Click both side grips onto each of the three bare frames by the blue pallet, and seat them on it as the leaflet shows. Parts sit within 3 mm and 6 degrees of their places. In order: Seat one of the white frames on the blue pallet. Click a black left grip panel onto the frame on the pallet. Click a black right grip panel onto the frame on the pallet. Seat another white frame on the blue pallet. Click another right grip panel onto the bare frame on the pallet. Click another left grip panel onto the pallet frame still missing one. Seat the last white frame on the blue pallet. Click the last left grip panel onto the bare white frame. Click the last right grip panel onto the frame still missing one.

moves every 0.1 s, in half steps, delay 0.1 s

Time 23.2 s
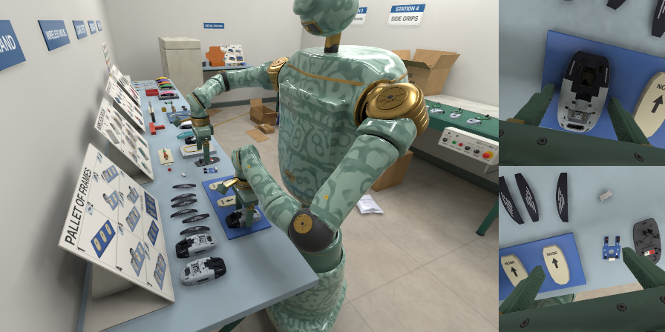C530 R457617469501600500460500592110e474558539 L499642406497600498460501592076e535594345

hold
hold
L500474500
L498452499500496500500
L485448494496484499500
L466454489492466498509
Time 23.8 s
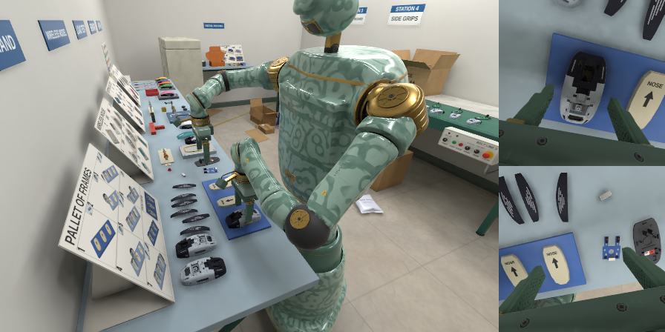C530 R457617469501600500460500592110e474558539 L498635406497600497457501590076e532590344

L443466481485444500500
L428478473479426503508e445444529
L419486471474412506500e446446540
L417494470471406509509e448446550
L417500468469408517500e456454559
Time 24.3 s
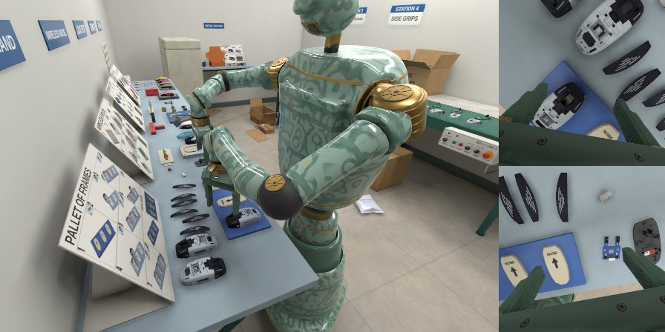C530 R457617469501600500460500592110e474558539 L480629400504598479412513545103e518575349

L421506471470414521500
L432518476474430520500
L447532480479448517500
L468538488487470511500
L489534495495488505500
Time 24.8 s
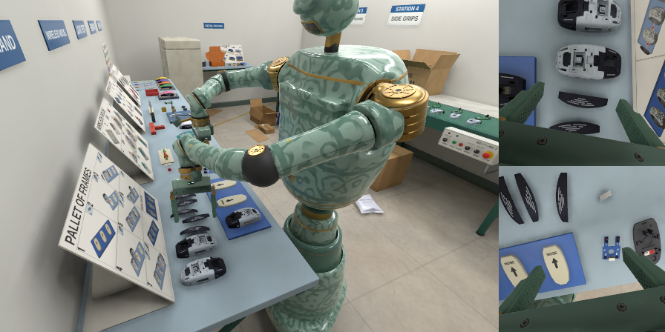C530 R457617469501600500460500592110e474557539 L462634393511591460402502478103e509568367

L500520500499498504500
L502508501
hold
hold
L499512502
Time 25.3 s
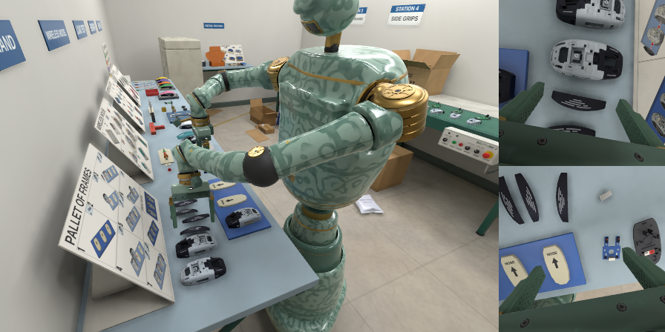C530 R457617469501600500460500592110e474557539 L461638393510591459403500476103e510571370

L499524504
L498532506
L499532504
L499526502
L499518502
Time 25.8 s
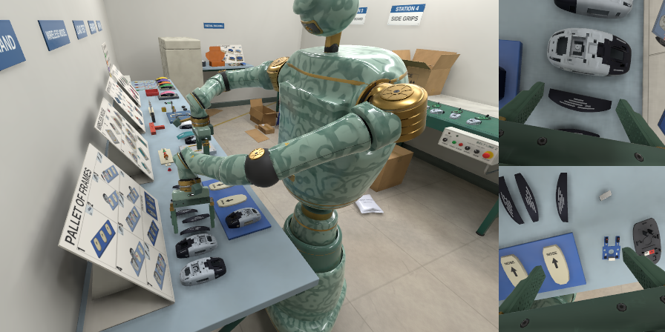C530 R457617469501600500460500592110e474557539 L461644393510591459403500476103e511574375

L500510500
hold
hold
hold
L500504500499500502489
hold
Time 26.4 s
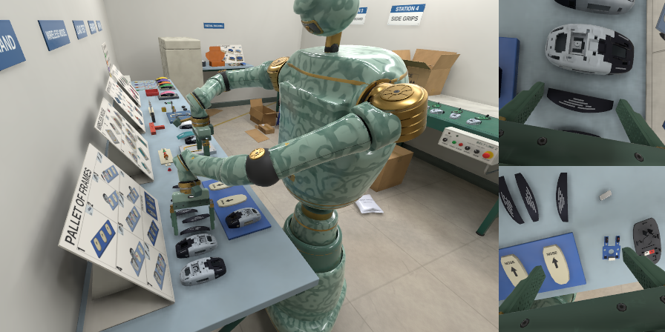C530 R457617469501600500460500592110e474557539 L461646393511591459403501476103e511575376

hold
L501504498
L501500498
L501492498
L501478498
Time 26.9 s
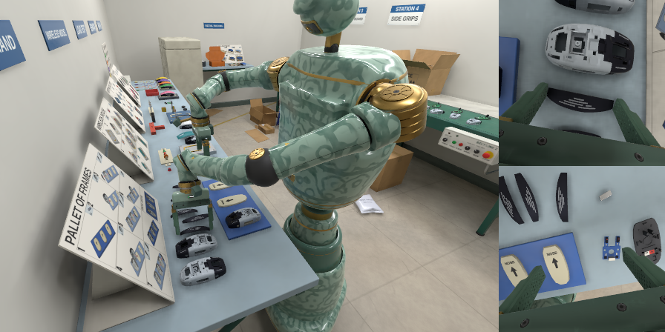C530 R457617469501600500460500592110e474557539 L461646394511591459403500476093e511575376

L500464500
L502466501
hold
L500496500
hold
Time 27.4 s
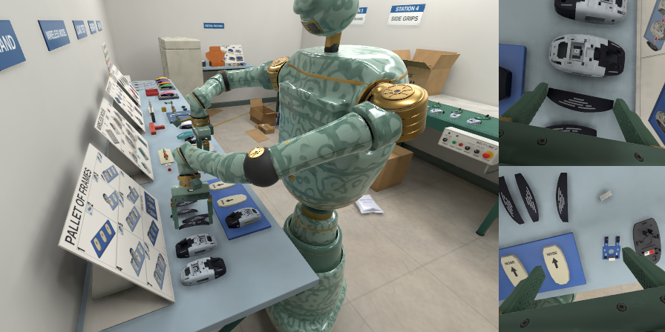C530 R457617469501600500460500592110e474557539 L461640393510591459403500476093e510572373

hold
L504480499
L510460501
L536452503504496501500
L567454503508492502500
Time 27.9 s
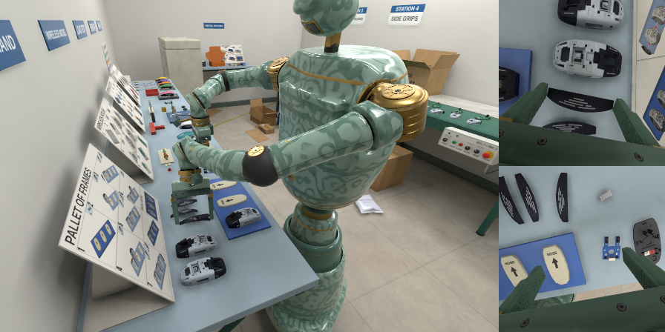C530 R457617469501600500460500592110e474557539 L462634394510591459403499476093e509570370

L597468502514488504500
L617486504517484505500
L623500505519482505500
L618508508517482505500
L599520507514484502500
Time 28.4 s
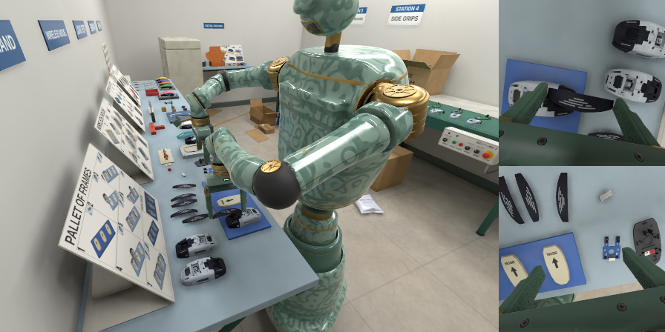C530 R457617469501600500460500592110e474557539 L490629395508596474407498464093e515566347

L577528506511488499500
L545534503507494498500e527536484
L518534501
L506520500
L502506501
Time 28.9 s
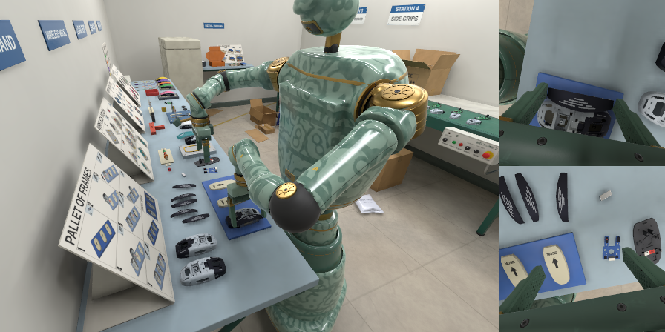C530 R457617469501600500460500592110e474557539 L504636396509598481410500457093e523573339

hold
hold
L499504504494500498496
L498510508488500497509
L497512510485500494500
L497514510482500491500
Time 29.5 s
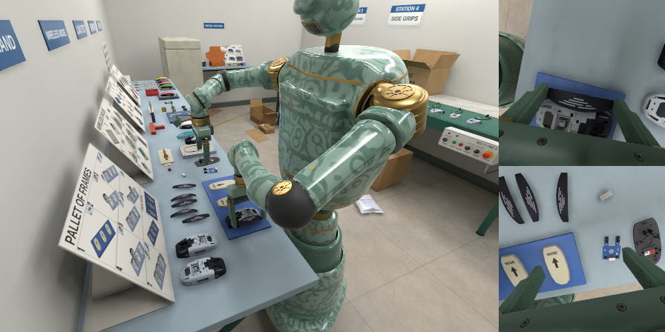C530 R457617469501600500460500592110e474557539 L504638397511597477410500457093e521574342

L496514507482500491500
L496512507489500495500
L499510504513500505500
L504508501541500519500
L505506497555500527500e602562403
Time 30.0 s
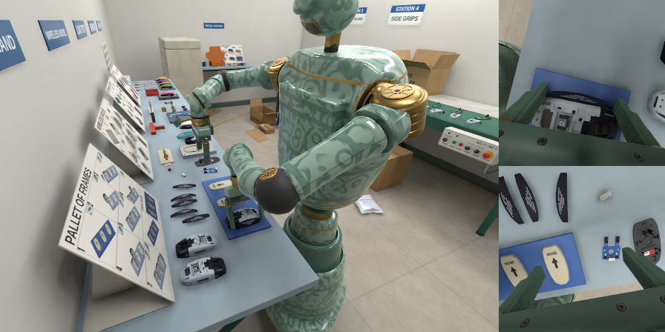C530 R457617469501600500460500591110e474557539 L503641399515594470410501457094e518574348

L503502497553500526500
L501498496533500517500
hold
L499500502502500501500
L499500502
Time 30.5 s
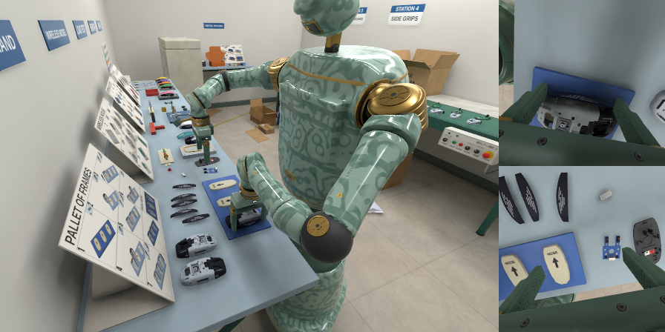C530 R457617469501600500460500592110e474557539 L503642398498600504410500457094e537584331

hold
hold
hold
L500498500480500491507
L501498498463500482500
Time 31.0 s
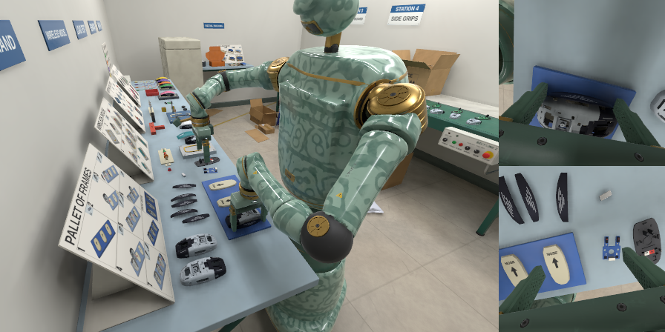C530 R457617469501600500460500592110e474557539 L503642398498600505410500457094e537584331

L499498498471500486500
L500500500
L502502499
L502500499500500500510
L500500500500500500507
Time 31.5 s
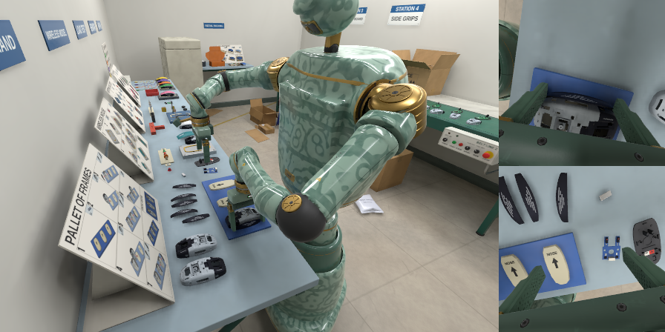C530 R457617468501600500460500591110e474557539 L503642398507599487410500457093e527580339

hold
hold
hold
hold
L502500501503500503500
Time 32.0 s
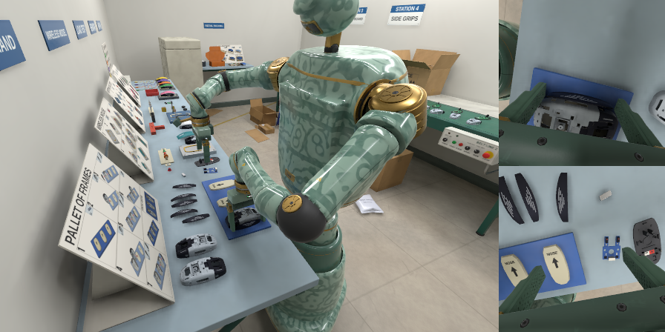C530 R457617469501600500460500592110e474557539 L503642398507599487410501457100e527580339

L504502499520498509500
L503502497535496517500
L501500496526498513500
L501500498509500504491
hold
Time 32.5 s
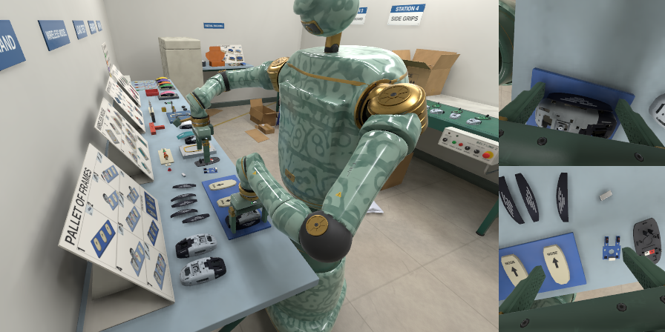C530 R457617468501600500460500592110e474557539 L504642397498600504410500455100e537584331

L499498502
hold
L499498502
L498498506e500506506
L498498508
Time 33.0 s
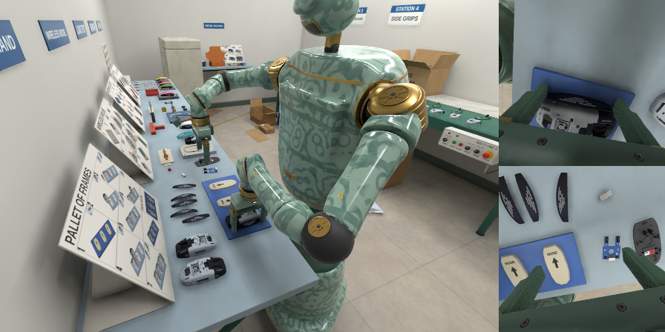C530 R457617469501600500460500592110e474557539 L503642398498600505410500455094e538584331

L498500506
L498500506
hold
hold
hold
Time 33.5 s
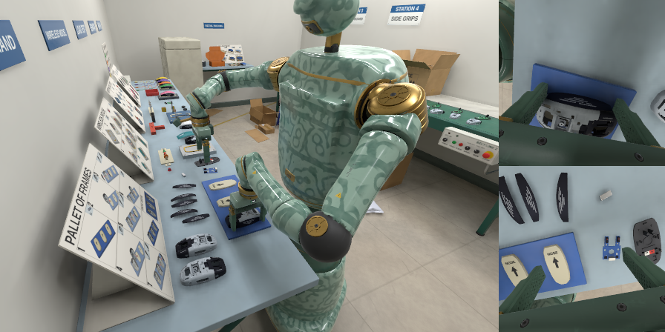C530 R457617468501600500460500591110e474557539 L503642399498600505410500456094e537585333

L499504502500500500490
L499506502
L501510502
L502516501
L502520501500498500500
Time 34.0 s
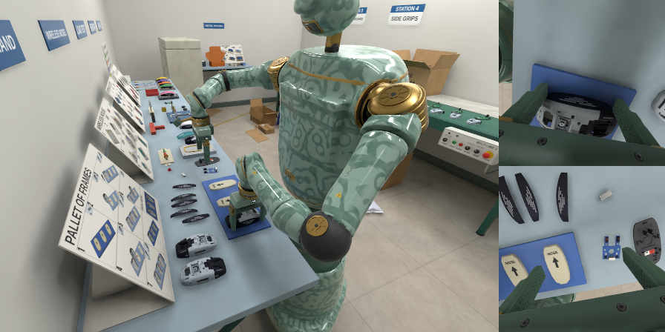C530 R457617469501600500460500592110e474557539 L503642399498600505410500456093e537585333

L502520499
hold
hold
L502514501
L502506501
L502500501
